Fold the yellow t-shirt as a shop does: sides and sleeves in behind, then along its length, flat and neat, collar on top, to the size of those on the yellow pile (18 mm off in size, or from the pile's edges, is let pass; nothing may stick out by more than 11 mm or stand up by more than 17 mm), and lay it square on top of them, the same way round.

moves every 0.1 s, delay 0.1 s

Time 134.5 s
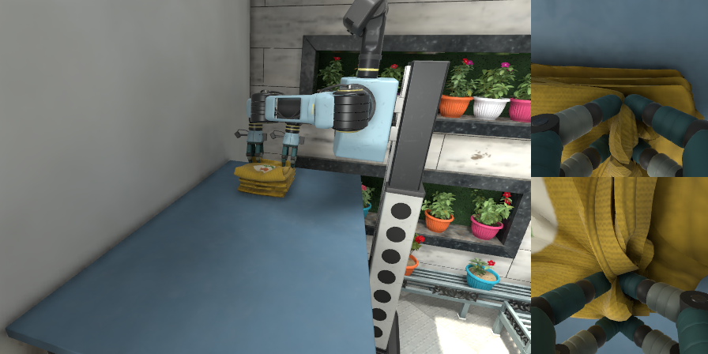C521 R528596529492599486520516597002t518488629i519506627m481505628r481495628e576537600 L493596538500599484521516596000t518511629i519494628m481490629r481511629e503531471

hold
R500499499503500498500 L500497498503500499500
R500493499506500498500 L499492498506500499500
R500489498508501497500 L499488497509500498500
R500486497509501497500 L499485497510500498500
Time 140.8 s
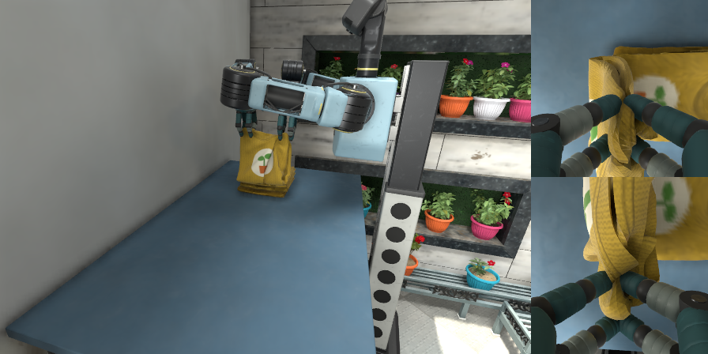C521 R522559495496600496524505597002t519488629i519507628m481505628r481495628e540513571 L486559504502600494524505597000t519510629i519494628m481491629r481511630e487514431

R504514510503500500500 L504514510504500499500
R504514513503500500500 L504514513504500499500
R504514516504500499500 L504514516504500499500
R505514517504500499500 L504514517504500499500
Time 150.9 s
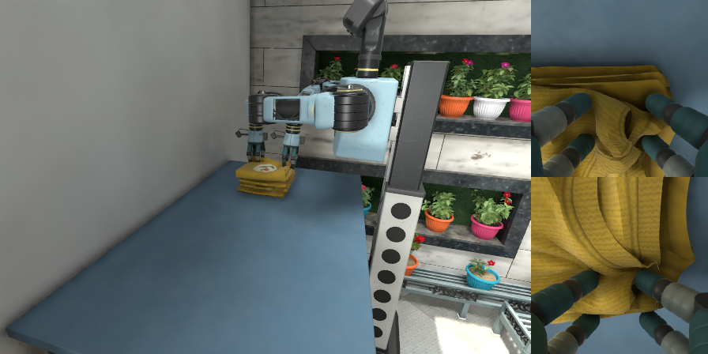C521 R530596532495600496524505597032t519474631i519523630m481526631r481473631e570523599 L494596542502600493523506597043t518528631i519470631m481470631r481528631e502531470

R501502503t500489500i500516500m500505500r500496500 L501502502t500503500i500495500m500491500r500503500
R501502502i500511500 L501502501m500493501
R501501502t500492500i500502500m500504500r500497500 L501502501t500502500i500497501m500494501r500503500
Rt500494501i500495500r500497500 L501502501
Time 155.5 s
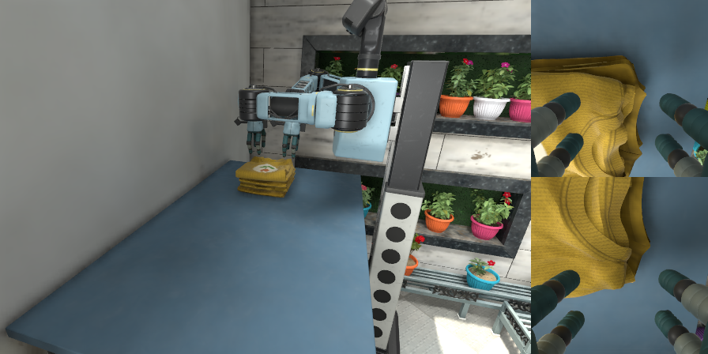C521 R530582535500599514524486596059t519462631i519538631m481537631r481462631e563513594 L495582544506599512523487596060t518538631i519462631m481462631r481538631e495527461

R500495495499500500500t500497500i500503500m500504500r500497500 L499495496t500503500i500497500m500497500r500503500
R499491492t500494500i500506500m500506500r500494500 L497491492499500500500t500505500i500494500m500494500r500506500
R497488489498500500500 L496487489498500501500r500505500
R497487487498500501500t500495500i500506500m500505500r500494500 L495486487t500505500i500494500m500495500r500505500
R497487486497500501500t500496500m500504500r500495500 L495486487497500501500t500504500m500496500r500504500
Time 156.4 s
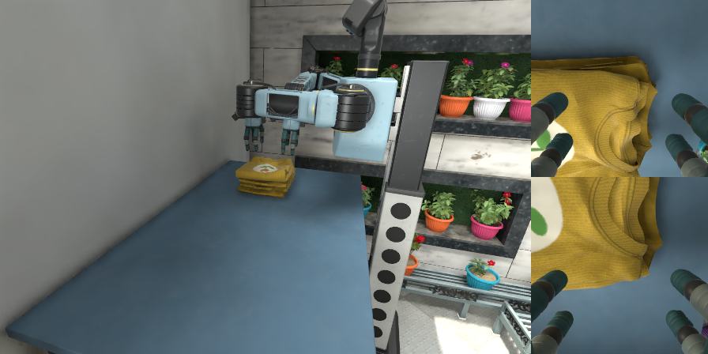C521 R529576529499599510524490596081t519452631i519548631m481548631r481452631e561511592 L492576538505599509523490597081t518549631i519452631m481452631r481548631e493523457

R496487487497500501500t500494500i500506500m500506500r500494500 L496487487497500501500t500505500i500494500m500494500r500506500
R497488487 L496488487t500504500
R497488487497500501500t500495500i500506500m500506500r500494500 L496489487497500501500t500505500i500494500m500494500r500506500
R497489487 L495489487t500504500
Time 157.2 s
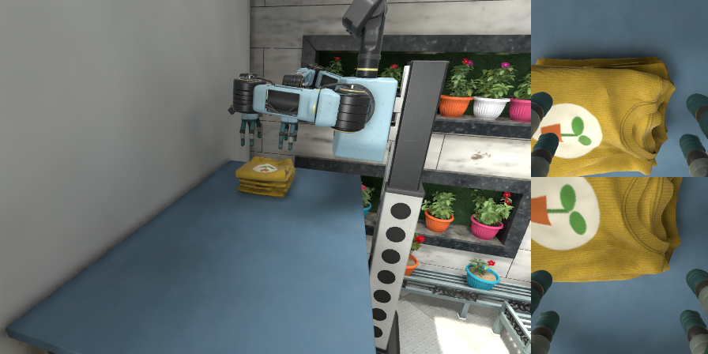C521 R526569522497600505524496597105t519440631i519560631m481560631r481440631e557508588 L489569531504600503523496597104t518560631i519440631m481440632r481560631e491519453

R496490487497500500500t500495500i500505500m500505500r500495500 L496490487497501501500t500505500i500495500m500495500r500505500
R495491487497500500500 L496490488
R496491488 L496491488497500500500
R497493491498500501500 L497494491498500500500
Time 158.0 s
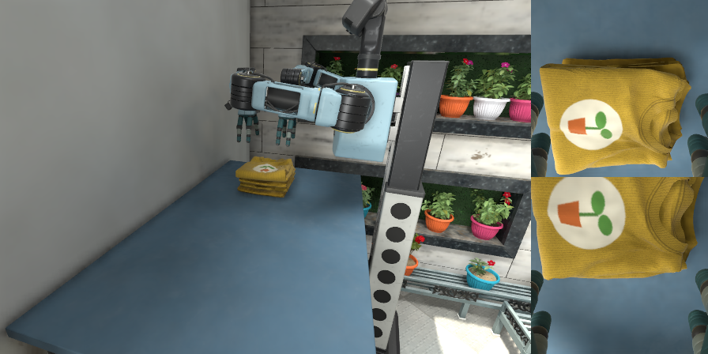C521 R523565516497600501524500597112t519434631i519566631m481566631r481434631e555507586 L486565526503600499524500597112t518566631i519434631m481434631r481566631e490517450

R501504499499500500500 L502504499498500501500
R502508499497500500500 L503508500497500501500
R503511500496500501500 L503511500496500502500
R504512501495500501500 L504512501495500502500
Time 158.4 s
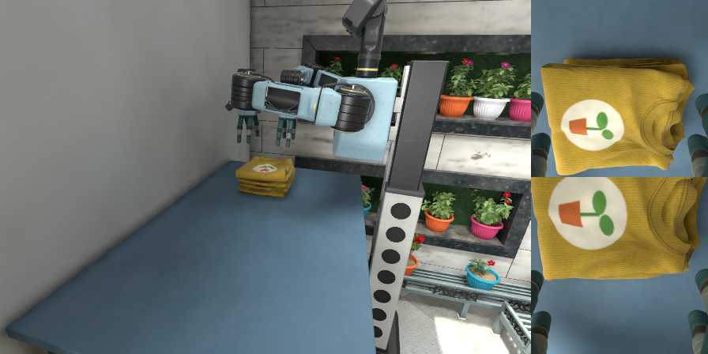C521 R524566516496600499524502597112t519434631i519566631m481566631r481434631e555509587 L487566526503600497524503597112t518566631i519434631m481434631r481566631e491517451

R504512501495500501500 L503512500495500502500
R504512500495500501500 L504512500495500502500
R504513500495500501500e509509510 L503512500495500501500
R503512500495500501500e509507509 L503512500495500501500
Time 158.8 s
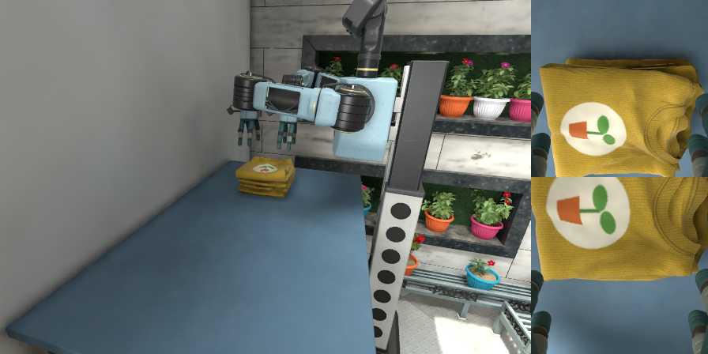C521 R525570516495600493524508597112t519434631i519566631m481566631r481434631e558512590 L488570526501600491524508597112t518566631i519434631m481434631r481566631e492518454

R503512500495500501500 L503512500495500501500
R503512500495500501500 L503512500495500502500
R502512500495500501500 L503512500495500502500
R502512500494500501500 L503512500495501502500
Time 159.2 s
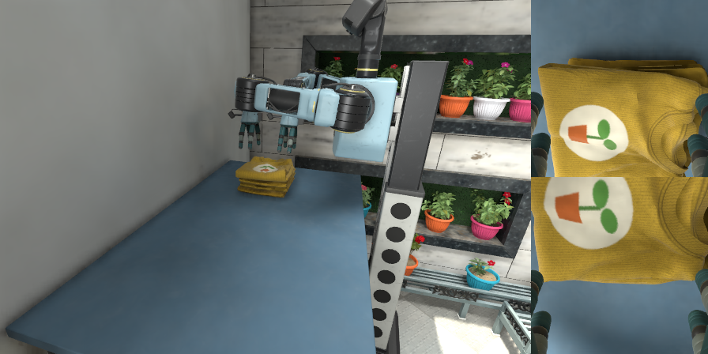C521 R525574517494599488524513596112t519434631i519566631m481566631r481434631e560514592 L488574526499599486524514596112t518566631i519434631m481434631r481566631e493519458

R502512500494499501500 L503511499496500502500
R503511500495499501500 L503511499496500502500
R502511500495500501500 L503511499495500502500
R502511499495500501500 L502511499495500502500
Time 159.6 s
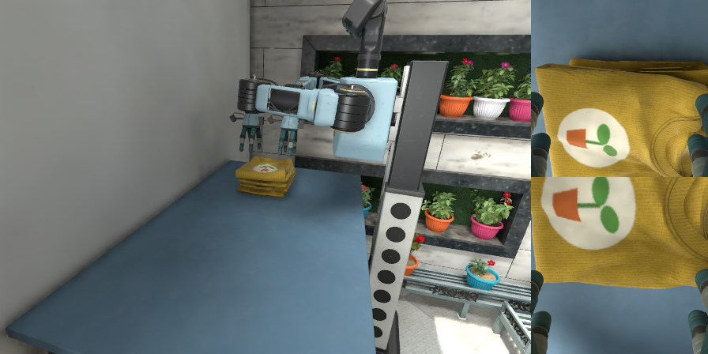C521 R526578517493598482523519595112t519434631i519566631m481566631r481434631e563517595 L489578526497598481523519595112t518566631i519434631m481434631r481566631e495521460

R502511499495500501500 L502511500495500501500
R502511499495500501500 L502511500495500501500
R501511500495500501500 L502511499495501501500
R501511500495500501500 L502511499496501502500
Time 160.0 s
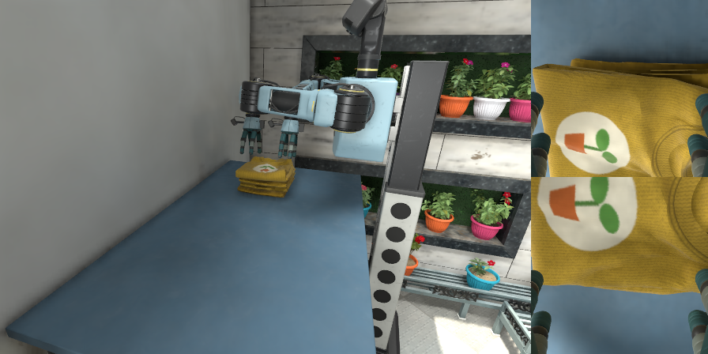C521 R526581517492597477523524594112t519434631i519566631m481566631r481434631e565519596 L489581526496597476523524594112t518566631i519434631m481434631r481566631e496522463

R501511500 L501511499
R501511499 L501511499499500501500
R500512499 L501512498
R500512499 L501512498
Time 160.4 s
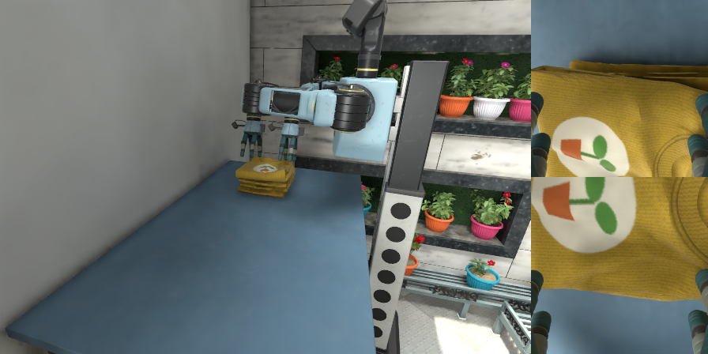C521 R526585517492596474523528593112t519434631i519566631m481566631r481434631e567523597 L489585526495596473523528593112t518566631i519434631m481434631r481566631e498524465

R500512498 L501512498
R500512499 L501511499
R500511499 L501511499
R501510499 L501510499
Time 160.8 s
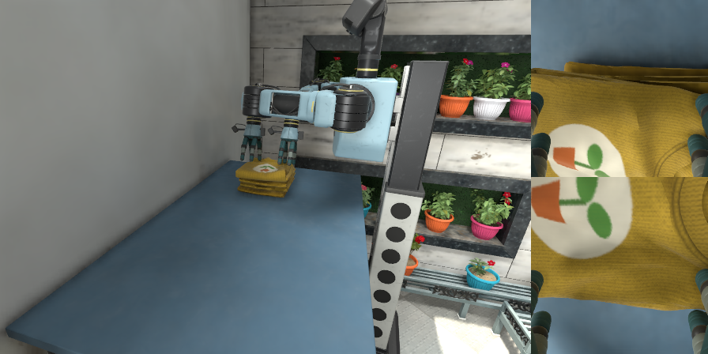C521 R526589517492596473523528593112t519434631i519566631m481566631r481434631e567524597 L489589526495596473523528593112t518566631i519434631m481434631r481566631e498526465

R501508499 L501508499
R500506499 L501506498
hold
hold
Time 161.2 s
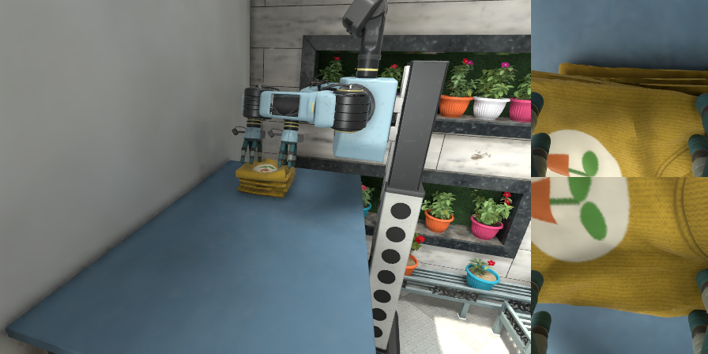C521 R526591517492596474523527594112t519434631i519567631m481566631r481434631e567525597 L490591526495596473523527593112t518566631i519434631m481434631r481567631e498527465

R501502499i500499500 L500502499
R501502500 L500501500
R502501501 L500501502
R502501502 L500501503
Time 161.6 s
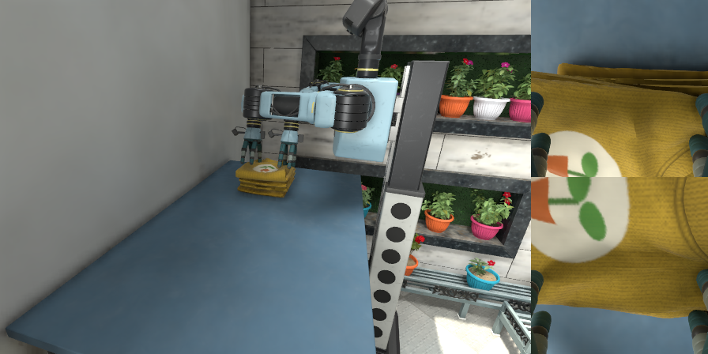C521 R526591517491596474523527594112t519434631i519567631m481566631r481434631e566525597 L489591526495596473523527593112t518566631i519434631m481434631r481567631e498527465

R503501503 L500501504
R504501504 L500501505r500499500
R506501505 L499501506
R507501506 L499501507
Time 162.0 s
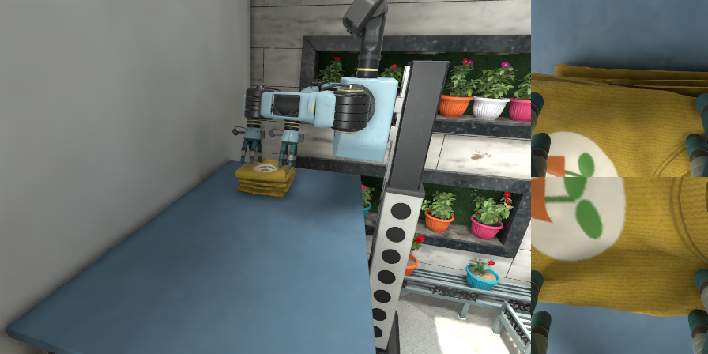C521 R527591518491596474522527594112t519434631i519564631m481566631r481434631e568525598 L489591528495596473524527593112t518566631i519434631m481434631r481564632e499527467

R507501506 L499501507r500503499
R507501506 L499500507
R506501505i500504499 L498500507r500504499
R506501504 L499500506r500504499
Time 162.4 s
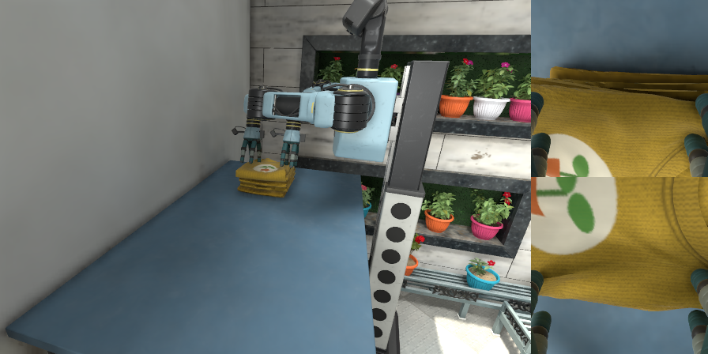C521 R528591520491596474522527594112t519434631i519563632m481566631r481434631e571526599 L489591530495596473523527593112t518566631i519434631m481434631r481564632e501527469

R505501504i500506498 L499500505r500504499
R504501503 Lr500504498
Ri500507498 L500500502r500504498
Ri500507497 Lr500504498
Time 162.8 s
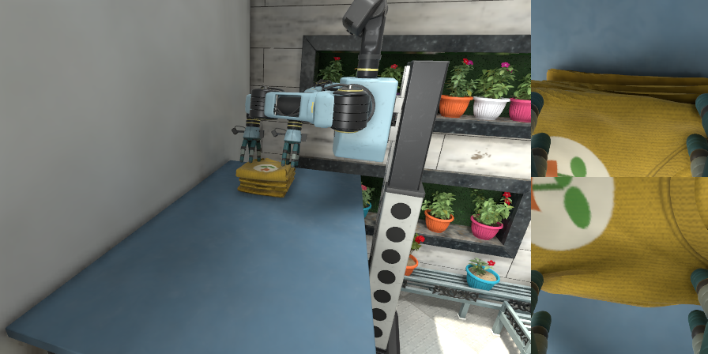C521 R530591521491596474522527594112t519434631i519563632m481566631r481434631e573526600 L488591532495596473523527593112t518566631i519434631m481434631r481565631e503528472

R502501500i500507497
Ri500507497
Ri500507497
hold
hold
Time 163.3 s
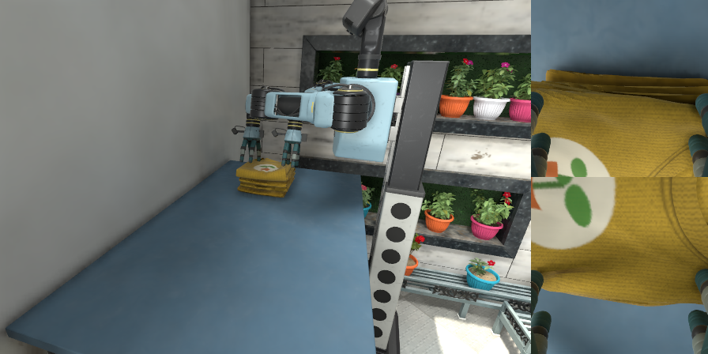C521 R530591521491596474522527594112t519434631i519567631m481566631r481434631e573526600 L488591532495596473523527593112t518566631i519434631m481434631r481567631e503528472

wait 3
R501498500500500499500 L500498499
R502496500501500499500i500504498 L500495500501500500500r500502500
R502491500 L500490500
R502487500502500500500 L500486500502500500500
R501483499502500500500i500501500e499489500 L500483499502500500500r500499500
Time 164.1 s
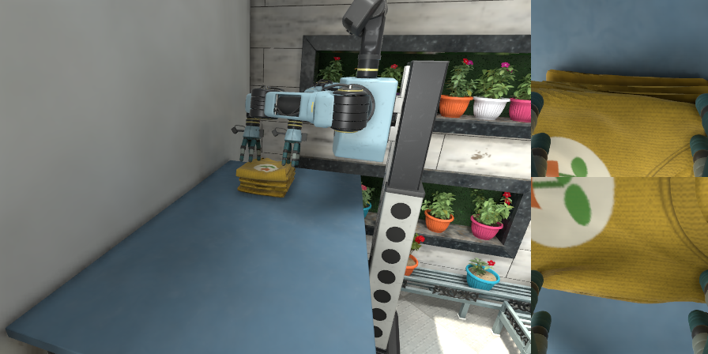C521 R530590522492596475522526594112t519434631i519570629m481566631r481434631e573525600 L488590533495596474524527593112t518566631i519434631m481434631r481568631e503527471

R501482498i500498501e498488499 L501482498502500499500
R501486498i500496502 L501486498r500498501
R501492499501500499500
L501497499501500500500r500499500
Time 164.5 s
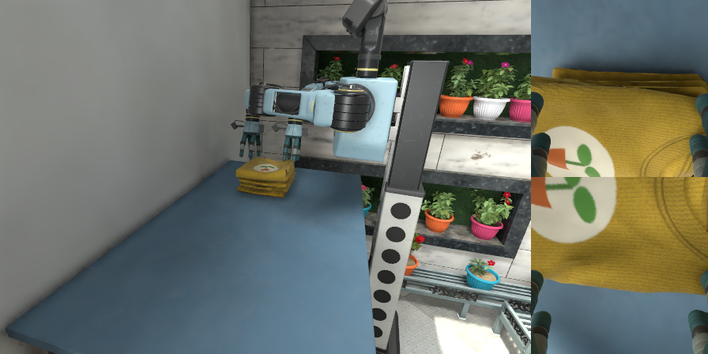C521 R530585522492597476523525594112t519434631i519568630m481566631r481434631e573522600 L488585532496597476524525594112t518566631i519434631m481434631r481567631e502524470

hold
hold
hold
R498493496503500500500 L500492495502500499500
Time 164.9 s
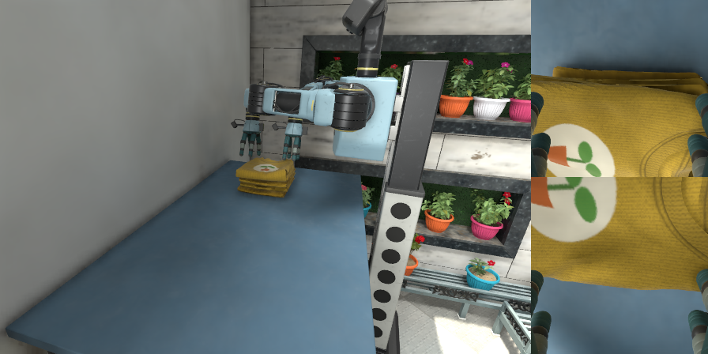C521 R530584522493597477523524594112t519434631i519567631m481566631r481434631e572521600 L488585533496597476524524594112t518566631i519434631m481434631r481566631e501524470

R496487494505500500500 L499486493504500499500
R493481492507500499500 L498481490506499498500
R493479490507500499500 L498479489507499498500
R493478490507501499500 L498478489507499498500
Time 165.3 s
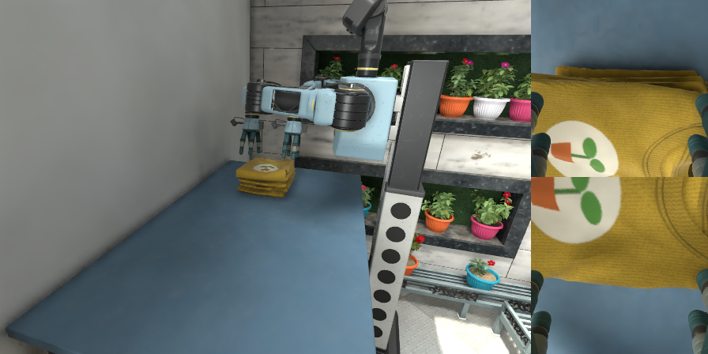C521 R529582521493598480523521595112t519434631i519567631m481566631r481434631e569519598 L488582532496598479524521595112t518566631i519434631m481434631r481566631e499522467

R493478491507501499500 L499478489507500498500
R493478491508500499500 L499477490507500497500
R493478491508500499500 L499478490507500497500
R493478491508500499500 L498478490507500497500
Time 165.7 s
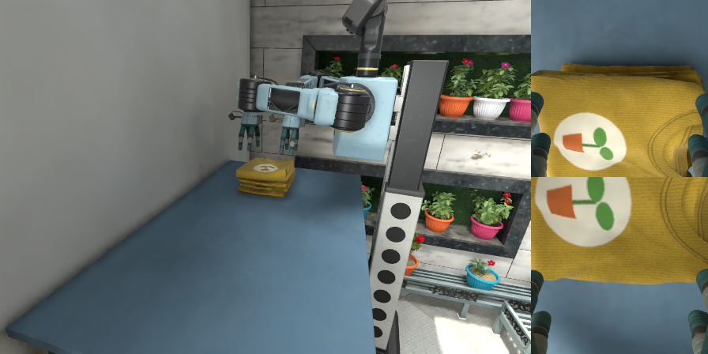C521 R527574518495599489524512596112t519434631i519567631m481566631r481434631e560513592 L487574528499599488524512596112t518566631i519434631m481434631r481566631e494519458

R493478491508500499500 L498478489507500498500
R493478491507500499500 L498478489507500498500
R494480491507500499500 L499479490507500498500
R496485493 L499484492
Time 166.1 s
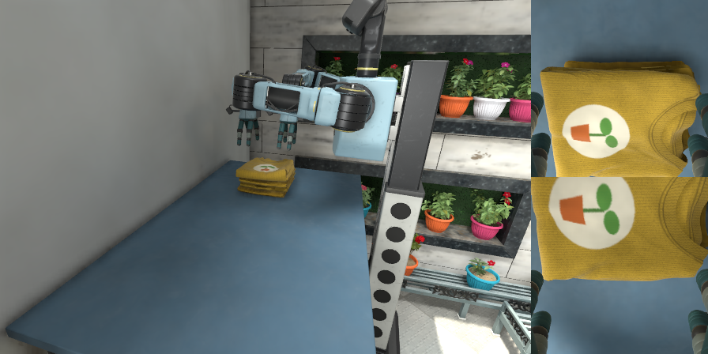C521 R524568516496600497524504597112t519434631i519567631m481566631r481434631e555509587 L486568526502600495524504597112t518566631i519434631m481434631r481566631e491517451

R498491496
L501496498501500499500
R501498500501500500500
hold
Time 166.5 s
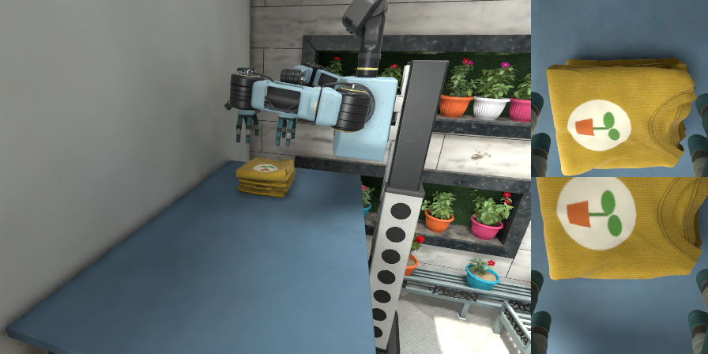C521 R523565515496600500524501597112t519434631i519567631m481566631r481434631e554507585 L486565524503600499524500597112t518566631i519434631m481434631r481566631e490516449

hold
R502504500498500500500 L501504500499500501500
R504509501497500500500 L502508502497500501500
R505513503495500501500 L503512504496500501500
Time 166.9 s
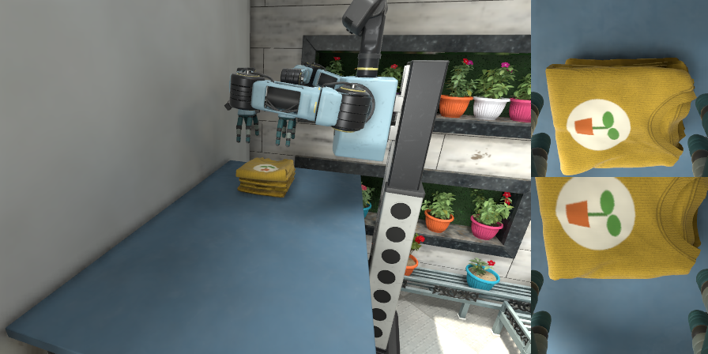C521 R523565515496600500524501597112t519434631i519567631m481566631r481434631e554508586 L486565525503600498524501597112t518566631i519434631m481434631r481566631e490517450

R506514504495500501500e511508511 L504513505495500501500
R505514504495500501500 L504514504495500502500
R506513503495500501500 L503514504495500502500
R505513502495500501500 L503513503495500502500
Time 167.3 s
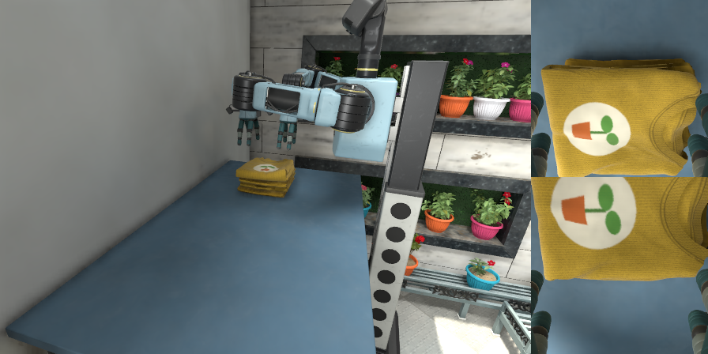C521 R525570516495600494524507597112t519434631i519567631m481566631r481434631e557510589 L487570526501600492524507597112t518566631i519434631m481434631r481566631e492518454

R505513502494500501500 L503513503495500502500
R505513503494500501500 L503513503495500502500
R504513502494500501500 L503513503495500502500
R504513502495500501500 L503512503495500502500
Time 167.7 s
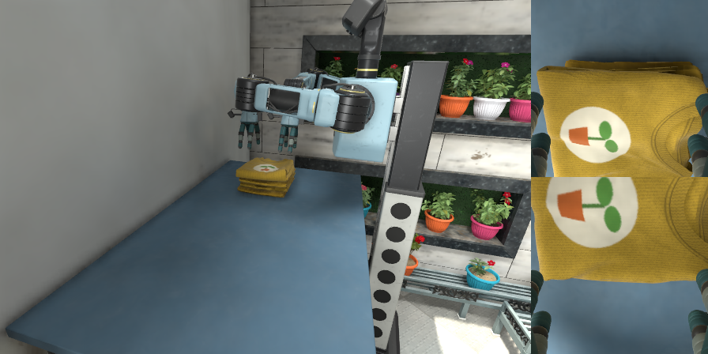C521 R526574517494599488524513596112t519434631i519567631m481566631r481434631e561514593 L488574527500599487524513596112t518566631i519434631m481434631r481566631e494520458

R504512502495500501500 L503512503495500502500
R504512502495500501500 L502512502495500502500
R504512501495500501500 L502512502495500502500
R503512501495500501500 L502512501495500502500
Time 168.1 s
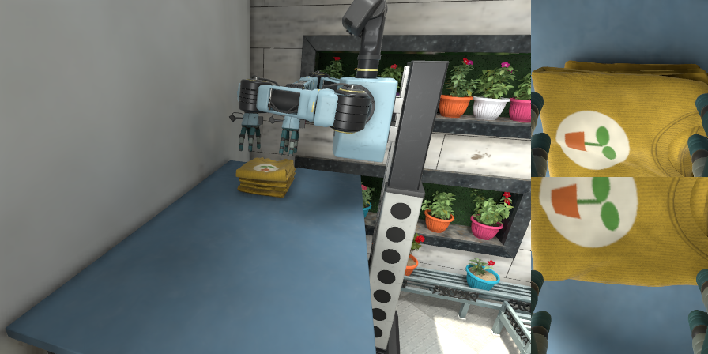C521 R527577518493598483523518596112t519434631i519567631m481566631r481434631e564516595 L488577528498598482523518596112t518566631i519434631m481434631r481566631e495521461

R503512501495500501500 L502512501495501502500
R502511501495499501500 L502511501495501502500
R502511500495500501500 L502511500495500501500
R502511500495500501500 L501511500496500501500
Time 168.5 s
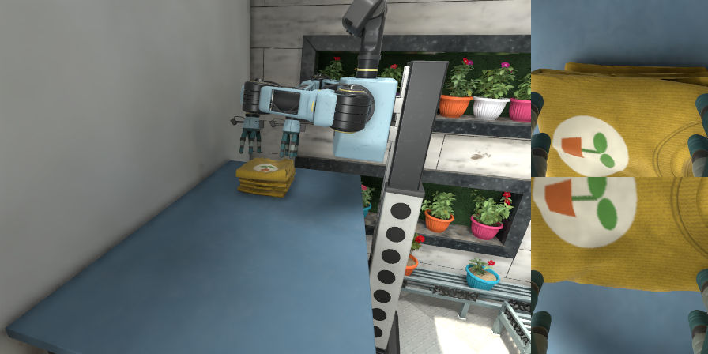C521 R528582518492597477523524594112t519434631i519567631m481566631r481434631e568520598 L488582529496597476523525594112t518566631i519434631m481434631r481566631e498523466

R501511499496500501500 L501511499497500501500
R501511499 L500511499
R500512499 L501512499
R500512499 L500512499
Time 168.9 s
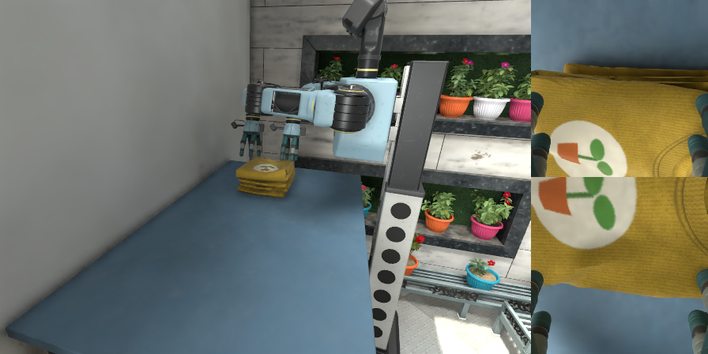C521 R528585518492596474523527593112t519434631i519567631m481566631r481434631e570523599 L488585529495596473523527593112t518566631i519434631m481434631r481566631e500524468

R501512499 L501512499
R501511499 L501511498
R501510499 L501510498
R501509499 L501509498500500500500
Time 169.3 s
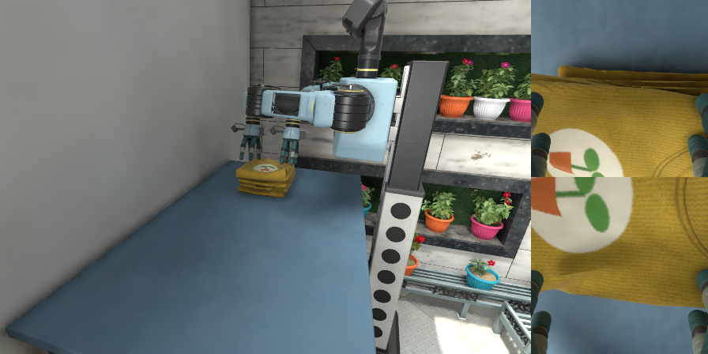C521 R528589518492596474523528593112t519434631i519567631m481566631r481434631e569525599 L489589529495596473523528593112t518566631i519434631m481434631r481566631e500526468

R500508499 L500507499
L500505499
R500504499i500499500 L500504499
hold
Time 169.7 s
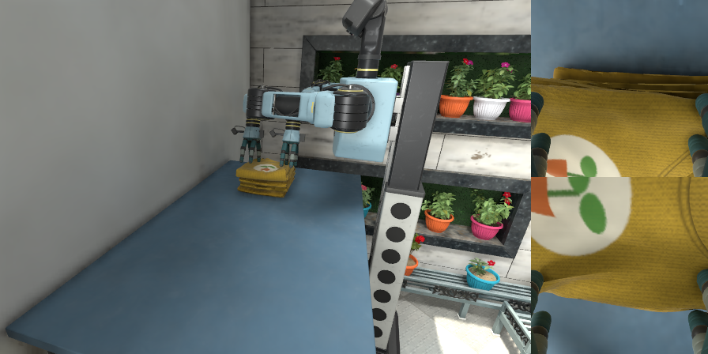C521 R528591519492596474523527594112t519434631i519567631m481566631r481434631e569525598 L488591529495596473523528593112t518566631i519434631m481434631r481566631e500527469

R501502499 L501502499
R501502500 L501501501
R502502502i500498501 L501501502
R503501503 L501501503r500500501
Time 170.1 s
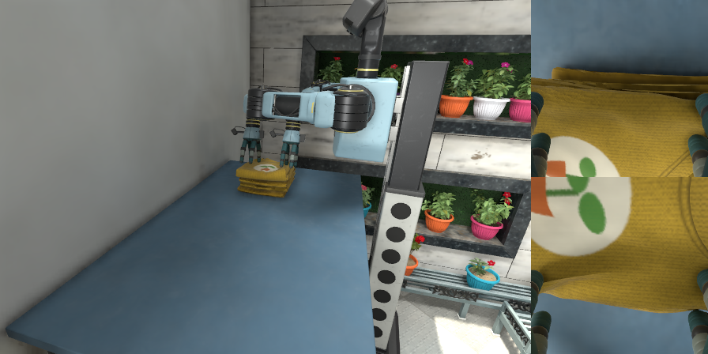C521 R528591519491596474523527594112t519434631i519567631m481566631r481434631e569526598 L489591529495596473523527593112t518566631i519434631m481434631r481566631e501527469

R503501505 L502501505
R504501506 L502501506r500501500
R505501507 L502501507
R505502508 L502501508r500504498
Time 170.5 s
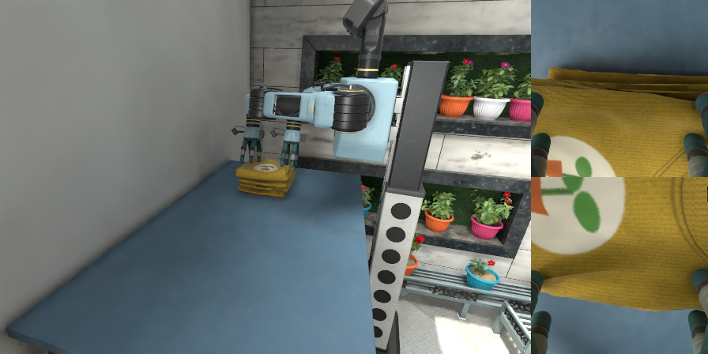C521 R529591520491596474522527594112t519434631i519562632m481566631r481434631e572526599 L489591531496596473523527593112t518566631i519434631m481434631r481562633e502528471

R505502508i500504499 L503501508r500505498
R505502508i500506498 L503501508r500506498
R505501507i500508497 L503501507r500506498
R504501506i500510497 L502500505r500506498
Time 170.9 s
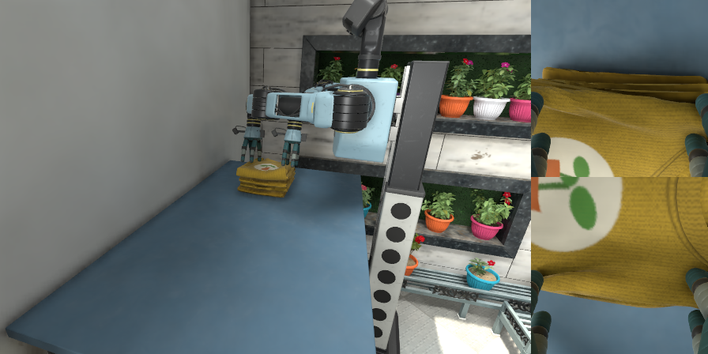C521 R530591523491596474522527594110t519434631i519560633m481566631r481434631e575526601 L489591534496596473523527593112t518566631i519434631m481434631r481565632e505528474

R504501504i500511496 L502500504
R503500503500500499500i500511496 L501498502501500500500r500505498
R502497501502500499500i500511496 L501496501502500500500r500504498
R501493500503501499500i500510496 L501491500503500500500
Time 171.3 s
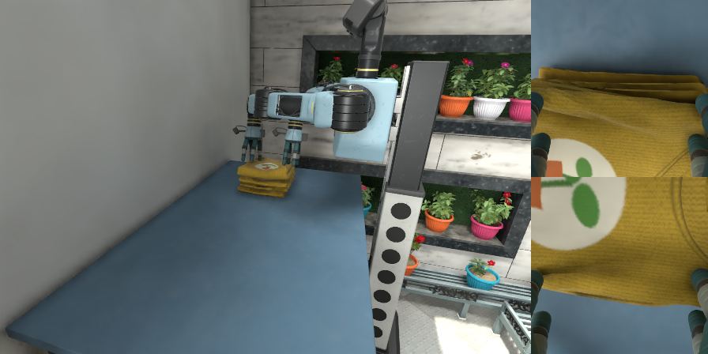C521 R531591524492596475522526594112t519434631i519566632m481566631r481434631e576526601 L490591535496596474523526594112t518566631i519434631m481434631r481567631e505528474

R501488499504501499500i500508496e492490496 L501487499504500500500r500503498
R501484498504501499500i500504497e492488496 L501484498504500499500r500501499
R501483498504500499500i500498500e493487497 L500482497504500499500r500498501
R500487498i500495502 L500486497r500497501
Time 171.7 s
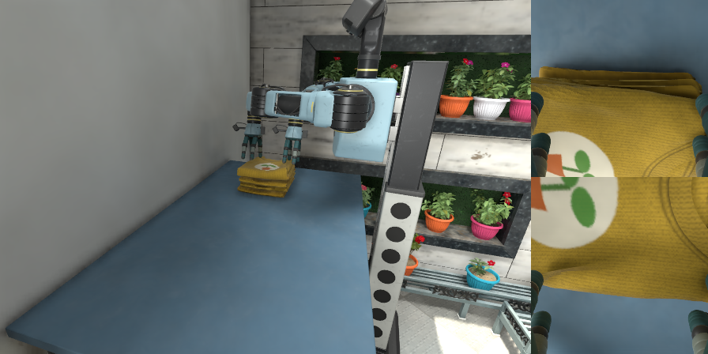C521 R531588524492597478523523595112t519434631i519573628m481566631r481434631e574523600 L490588535496597477524523594112t518566631i519434631m481434631r481569630e503526472

Ri500494503
L501496498501500500500
hold
L501499499
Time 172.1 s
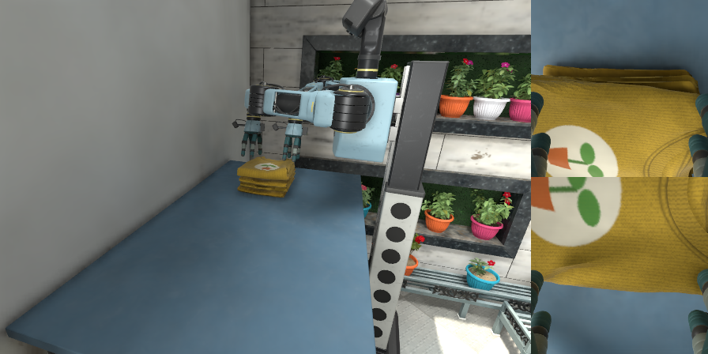C521 R531585524493598480523521595112t519434631i519567631m481566631r481434631e573521600 L490585535496598479524521595112t518566631i519434631m481434631r481566631e502525470

R501499498
R500498498501500500500 L500499498
R498495494503500499500 L499495494503500499500
R495491490506500499500 L498491490506500498500
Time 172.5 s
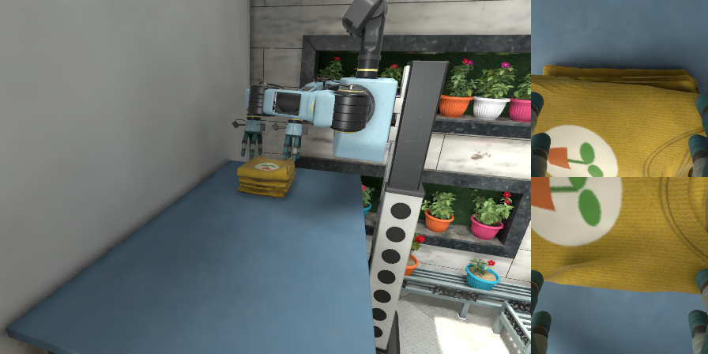C521 R531585524493598481523520595112t519434631i519566631m481566631r481434631e572521599 L490585535496598480524521595112t518566631i519434631m481434631r481566631e501525470

R492488487508500498500 L497488486508499497500
R492487485510500498500 L496487484509499497500
R492487485510500498500 L497487484510499497500
R493488485510500499500 L498488485510500497500
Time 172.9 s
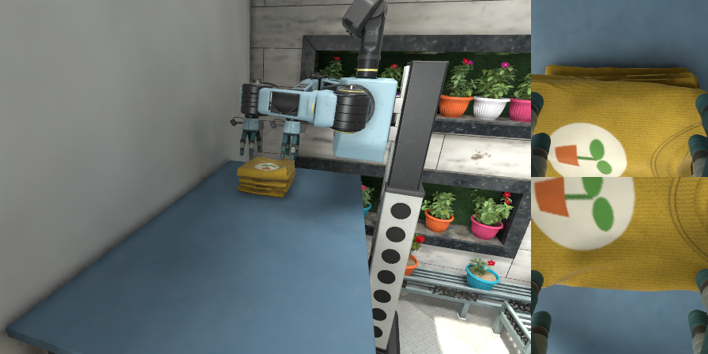C521 R528581520495599490523511597112t519434631i519566631m481566631r481434631e562517594 L488581531499599489524511597112t518566631i519434631m481434631r481566631e495523461

R493490485510500499500 L498489484510500497500
R493491485510501499500 L498491484510500497500
R494493485510501499500 L498493484509500496500
R494494485511501498500 L498495485510500496500
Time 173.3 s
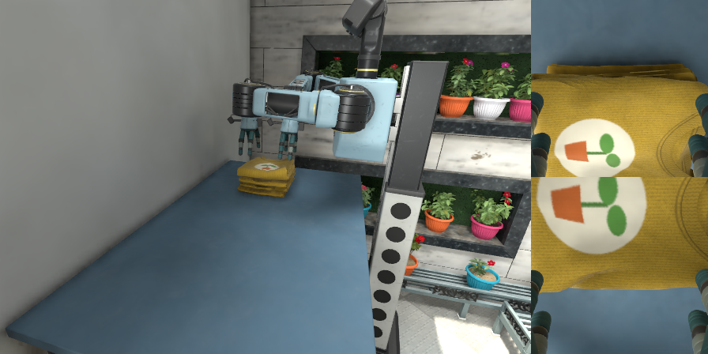C521 R526578516497600500524500597112t519434631i519566631m481566631r481434631e553513587 L487578527502600500524500597112t518566631i519434631m481434631r481566631e490523450

R495496486511500498500 L498496485510499497500
R495497486511500498500 L499496485510499497500
R496498486511500498500 L499497485510499497500
R496498486511500498500 L500497485511500497500
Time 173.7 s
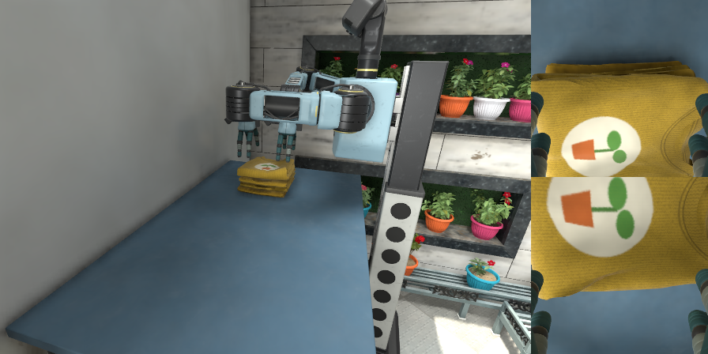C521 R524577512500599512524488596112t519434631i519566631m481566631r481434631e545511578 L487577522506599510523489597112t518566631i519434631m481434631r481566631e487524440

R496498487511500498500 L500499486511500497500
R497499488510500498500 L500499487510500498500
R498499491 L500499490507500498500
hold
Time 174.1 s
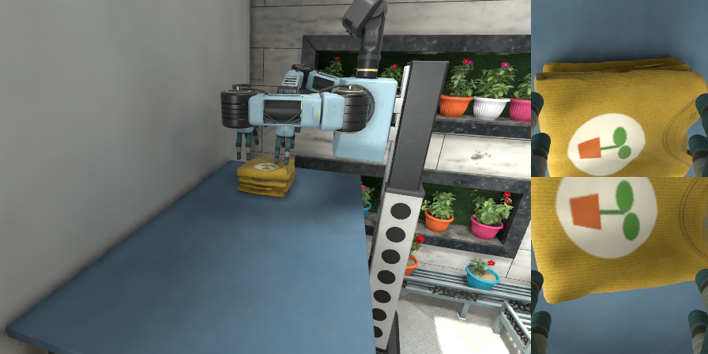C521 R522577509502597523524477594112t519434631i519566631m481566631r481434631e540509569 L486577519508597521523478595112t518566631i519434631m481434631r481566631e486526431

R501500498502500500500
R501500500
hold
hold
